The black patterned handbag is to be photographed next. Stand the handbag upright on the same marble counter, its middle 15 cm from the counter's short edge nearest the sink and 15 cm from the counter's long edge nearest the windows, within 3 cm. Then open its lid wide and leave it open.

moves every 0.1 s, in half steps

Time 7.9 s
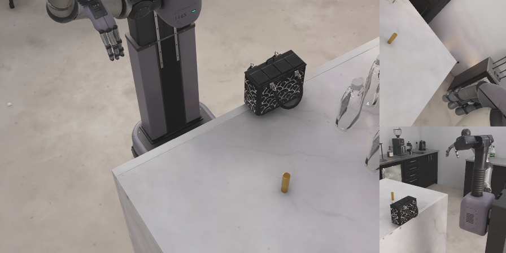C551 R440745519500600500551500414081t513490603i518589604m503590605r489590602e398759574

R503498501
Rt500499500i500502500
Rt500493497i500508496m500505498r500502499
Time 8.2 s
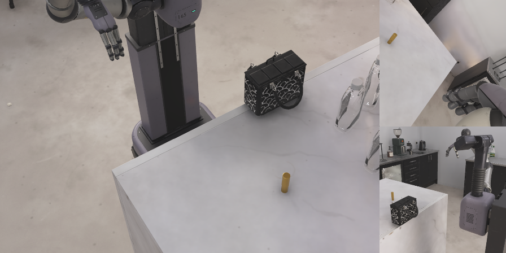C551 R440744518500600500551500414081t512489603i518590604m503590605r489590602e398759574

Rt499487493i500512493m500512493r500508496
Rt500482488i500518488m500514491r500512493
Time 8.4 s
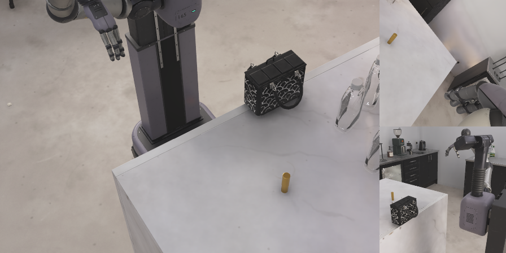C551 R440744518500600500551500414081t512481599i518596601m503597601r489595600e398759574

Rt499486489i500517487m500513490r500518487
Rt501492493i500512490m500510492r500513490
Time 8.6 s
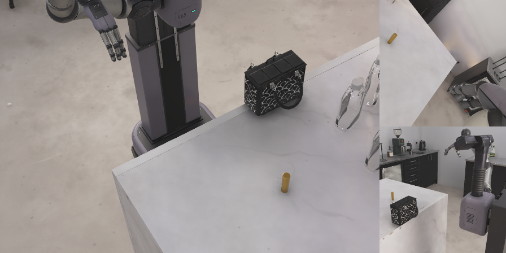C551 R440744518500600500551500414081t512473593i518607594m503605595r489605593e398759574

Rm500507494r500509493
Rt501497497i500502497
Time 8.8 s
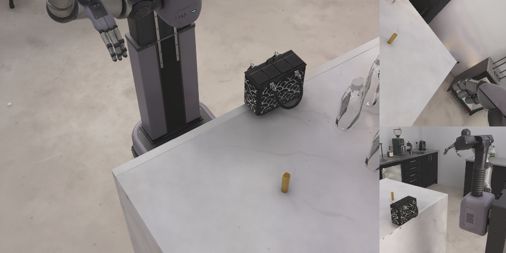C551 R440744518500600500551500414081t513470590i518610590m503609592r489610589e398759574

Rt500499499i500499501m500500501r500499500
R516504507t500502502i500497502m500499501r500497502
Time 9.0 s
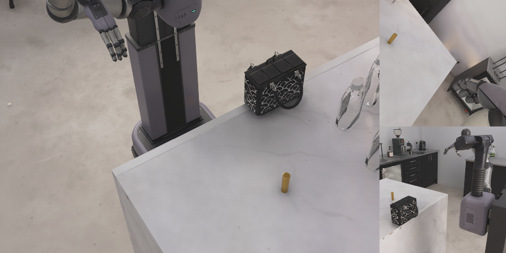C551 R440744518500600500551500414081t513469589i518609591m503610592r489610589e398759574

R537510513t500509507i500493505m500497502
R569518523497500499500t500503502i500497502m500498501
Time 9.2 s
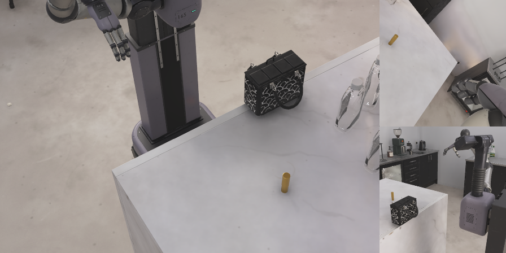C551 R443746520500600500551500414081t513474593i518605593m503608593r489608590e398759574

R598524531t500510506i500493504m500495502
R620530537495500498500t500497498i500502499m500501500
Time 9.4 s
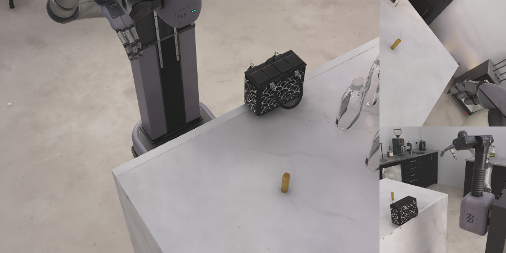C551 R452748522501600499551499414081t513477595i518603595m503606594r489608590e399759573

R634536542495500498500i500503498m500501500
R641540544494500496500e531480486
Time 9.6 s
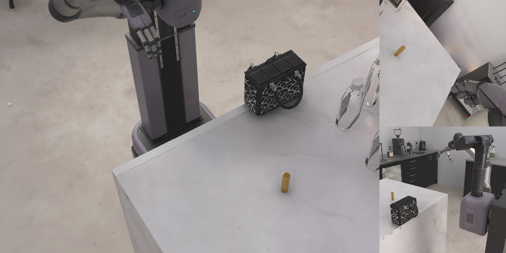C551 R464751526501600497551497414081t513473593i518606593m503608593r489608590e400757573

R644542545e540474482
R645542547496500495500e551468482
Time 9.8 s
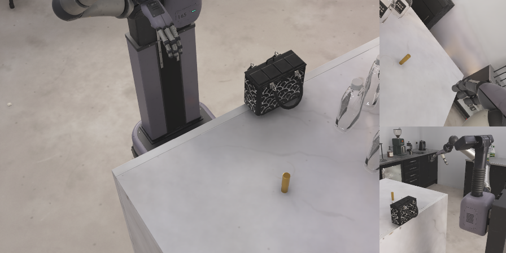C551 R477755529502600496551495414081t513472592i518607592m503608593r489608590e404755571

R645544547e560462483
R645544547496502495500e570460486
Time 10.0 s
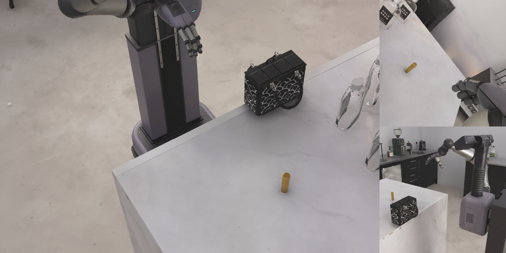C551 R489759533503600494550494414081t513471592i518607592m503608593r489608590e409752570

R642546545494500496500e580458486
R642546545494500496500e590460489
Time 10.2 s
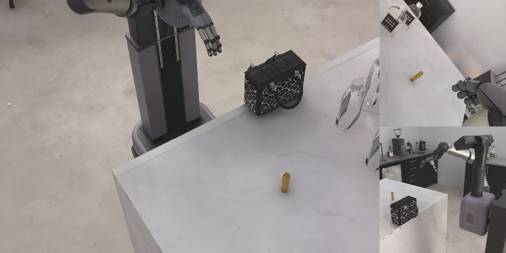C551 R502763537504600493550492414081t513471592i518607592m503608593r489608590e416748569

R641548544e600462491
R642550545497500497500e609466494
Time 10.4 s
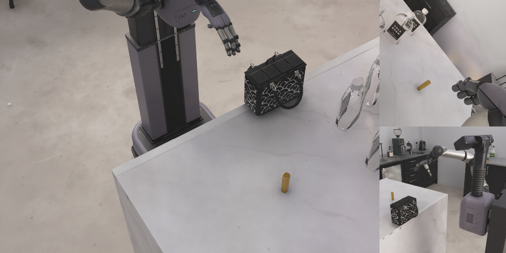C551 R514767541504600492550491414081t513471592i518607592m503608593r489608590e424744568

R641554544494500496500e615472498
R640558544494500496500e619482503
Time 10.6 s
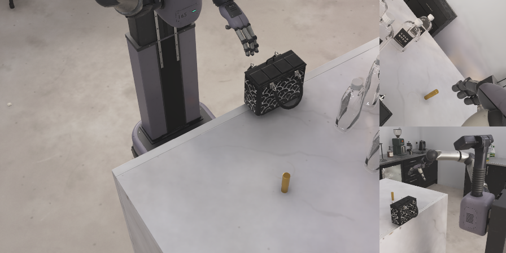C551 R527772544505599490550489414081t513471592i518607592m503608593r489608590e435741567

R635562544494500496500e623490508
R626564541e618500510
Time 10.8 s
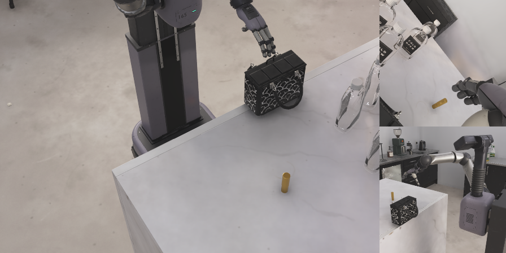C551 R539778548506599489549487414081t513471592i518607592m503608593r489608590e446740568

R611566536496500495500e607508510
R584562527e583514509
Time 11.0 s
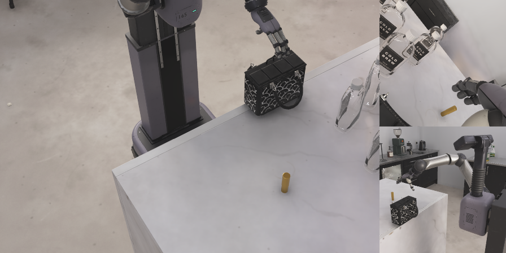C551 R548784551507599488549486414081t513471592i518607592m503608593r489608590e456740569

R554556518497500497500e555514504
R527540509e530510501
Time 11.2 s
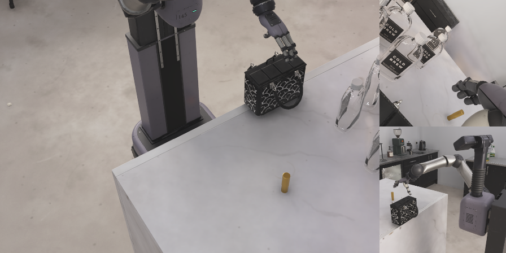C551 R553789552507599487549485414081t513471592i518607592m503608593r489608590e462742569

R510520505497500499500e513506499
hold
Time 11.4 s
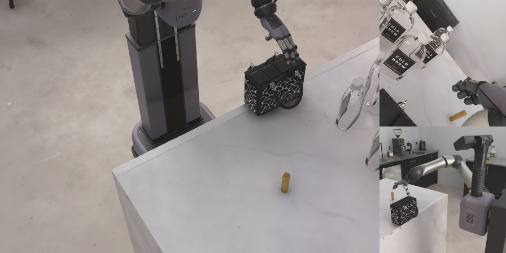C551 R554790552507599487549485414081t513471592i518607592m503608593r489608590e463742569

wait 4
R499498503
hold
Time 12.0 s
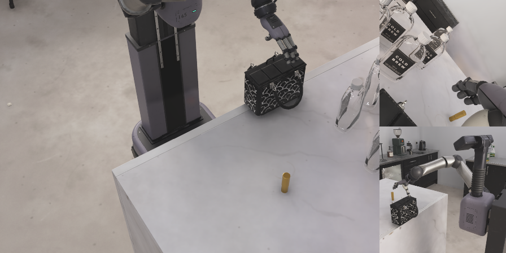C551 R554790552508599486549484414081t513471592i518607592m503608593r489608590e463743569

hold
R501498502
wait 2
R501500502i500499501m500499501
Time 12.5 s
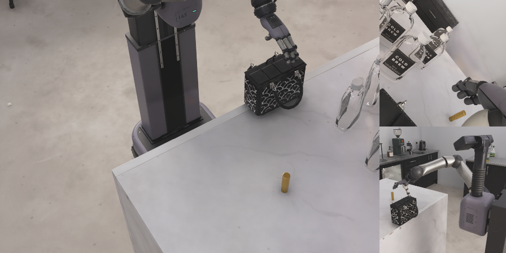C551 R554790552508599486549484414081t513471592i518607592m503608593r489608590e463742569

R496514501t500507505i500491507m500491507r500491507
R492532501t500509507i500493505m500494505r500494505
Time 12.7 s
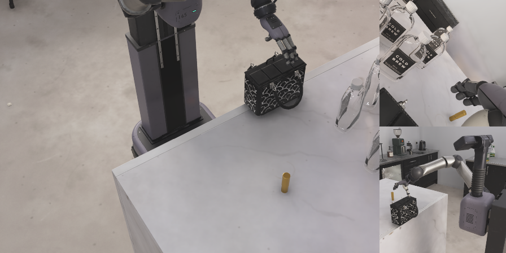C551 R553792552508599486549484414081t513474594i518603596m503603597r489604594e463743569

R492554501500498500500t500507504i500496502m500498500r500494504
R494568500t500499499i500496503m500496502r500497502
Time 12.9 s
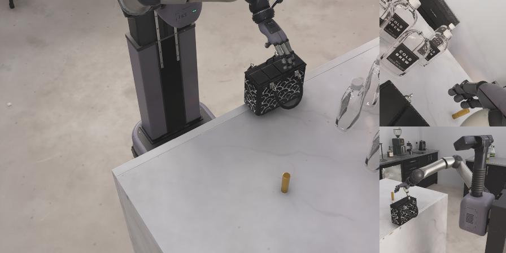C551 R552797552508599486549484414081t513479597i518600597m503602597r489601596e463743569

R496576501500496500500t500499499i500496503m500495503r500496502e508522482
R499576503t500500501m500496503r500497502e511524483
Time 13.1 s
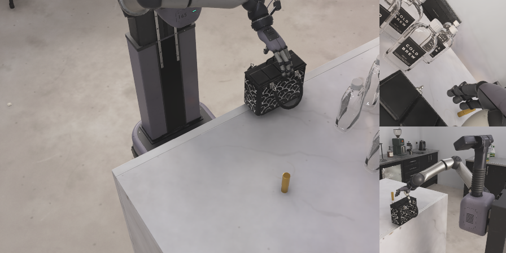C551 R552803552508599486550484415081t513478597i518598600m503598600r489598597e463745567

R499562503t500503502i500498501m500498502e511522485
R499544503t500504502m500499501
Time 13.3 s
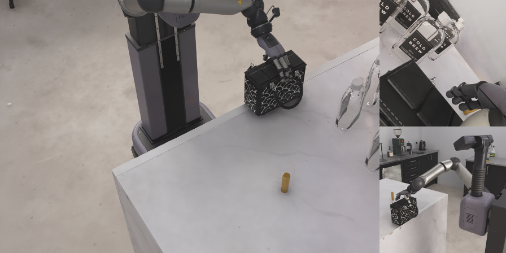C551 R552809552508599487551484415081t513479598i517596600m503598601r490598598e464747566

R501522502t500511504i500493502m500496501
Rt500501500i501500500m500499500
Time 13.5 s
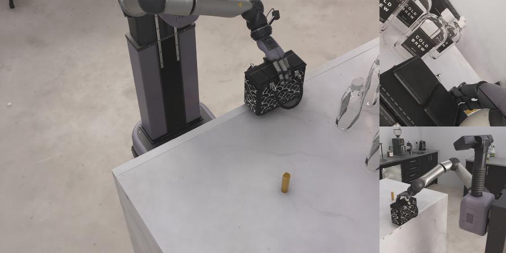C551 R552811552508599487551484415081t513485600i517593601m503596601r490597598e465748565

Rt500499500i500501499
Rt500497499i500504499m500502500
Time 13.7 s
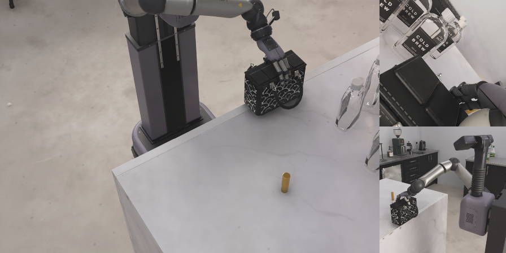C551 R552811552508599487551484415081t513483599i518595600m503596601r490597598e465748565

hold
Rt500503502i500497502m500497502r500496502
Rt500505503i500493504m500495503r500495503
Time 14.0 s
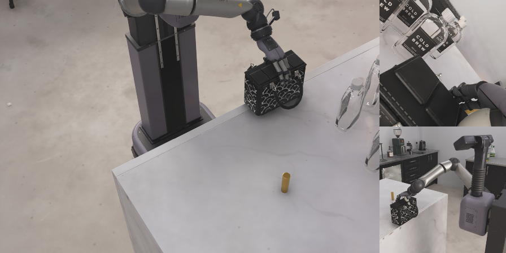C551 R552811552508599487551484415081t513483600i518596601m503597602r490597598e465748565

Ri500493504m500495503
Rt500506503i500493503m500495503r500496502
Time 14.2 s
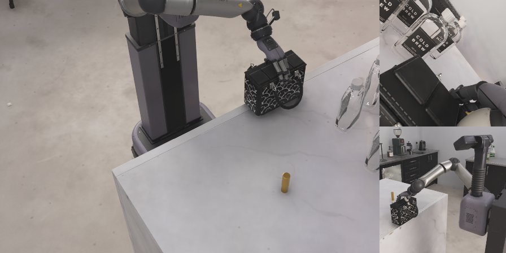C551 R552811552508599486551484415081t513486602i518593603m503593604r490593600e465748565

Rt500506502i500498500m500494501r500495502
Rt500501500i500499500m500494500
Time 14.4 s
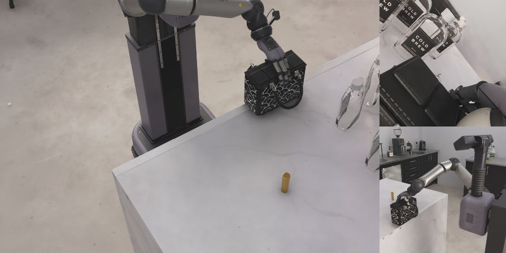C551 R552811552508599487551484415081t512488603i518592603m503590605r490591601e465748565

Rm500495500r500496501
Rm500494500r500495500
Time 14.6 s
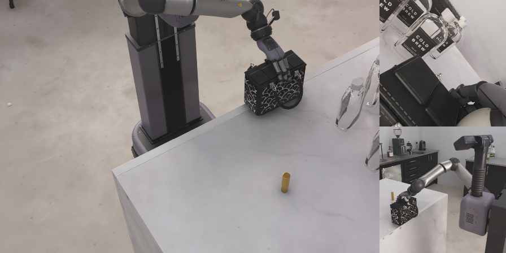C551 R552811552508599487551484415081t512489603i518592603m503586605r490588602e465748565

Rm500494500
R499498503t500505501i500496501m500498500r500497500
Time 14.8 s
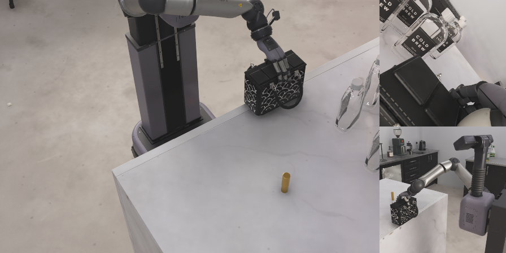C551 R552811552508599487551484415081t512488602i518592603m503584605r490585602e465748565

Rt501521504i500489503m500494501
Rt501534503i499481504m500490501r500495501
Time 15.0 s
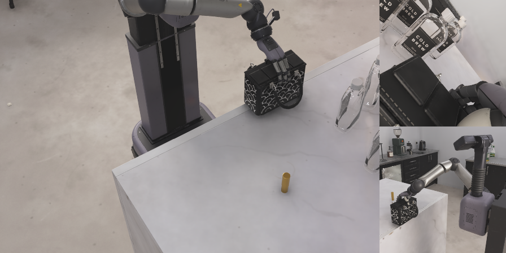C551 R552811552508599487551484415081t513492603i518589603m503584605r490585602e465748565

Rt501535501i499481503m500486500r500492501
R501492502t501539499i499476503m500479498
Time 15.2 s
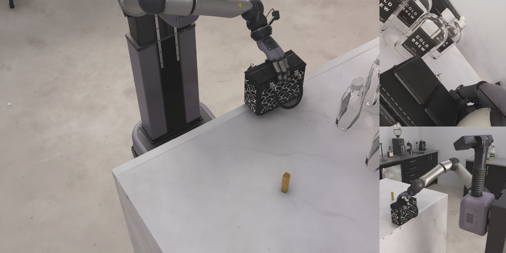C551 R552811552508599487551484415078t513494604i517587604m503584605r490584602e465748565

R501486502t501540499i500475503
R501472502r500493501
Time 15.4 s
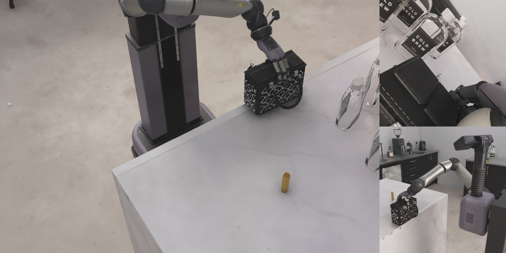C551 R552811552508599487551485415077t513494604i517585604m503582605r489583602e465748565

R499462503t500541499i500478503
R499462503
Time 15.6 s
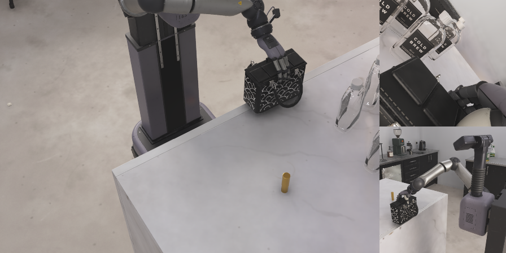C551 R552808552508599487551485415077t513494604i518585604m503582605r489582603e464747566

R500466504
R500476504
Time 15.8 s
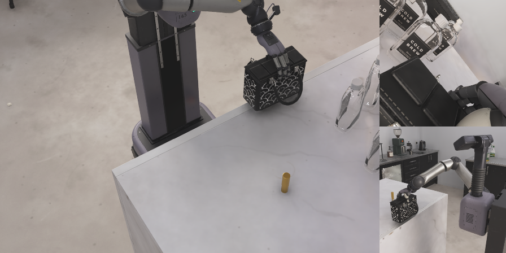C551 R552805552508599487551485415077t513494604i518585605m503582605r489582603e464746566

hold
hold
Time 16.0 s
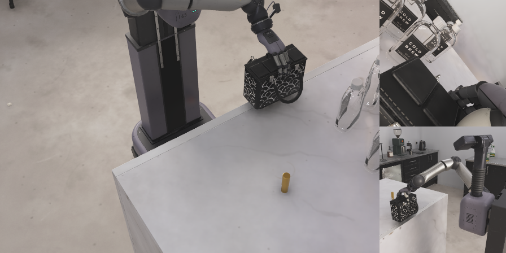C551 R552804552508599487551485415077t513494604i518585605m503582605r489582603e463745567

hold
R490494491
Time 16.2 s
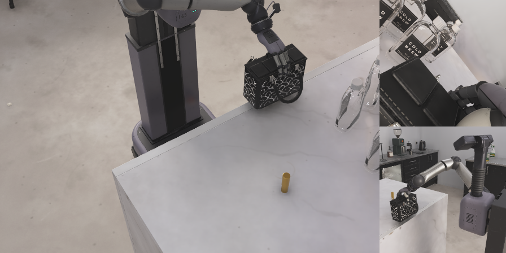C551 R552804552508599487551485415077t513494604i518585605m503582605r489582603e463745567

R476492477
R455490455t499541499r501494500e452506480
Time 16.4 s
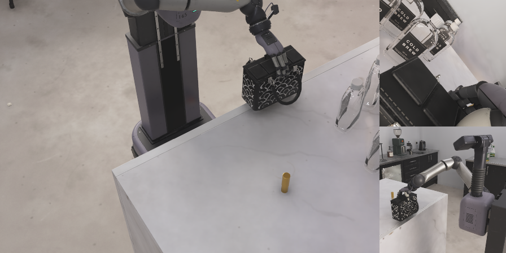C551 R550804550508599487551485415077t513494604i518585605m503582605r489582603e462745566

R440490440e434510474
R427490428e421514473
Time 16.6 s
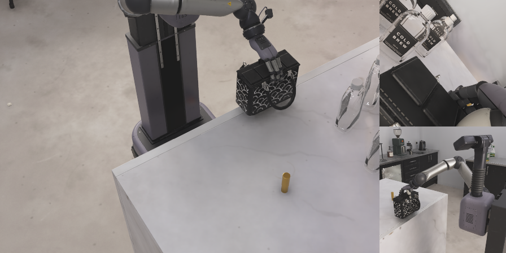C551 R544803544508599487551484415077t512494604i518585605m503582605r489582602e456746564

R422490421e416514477
R419490420e415518481
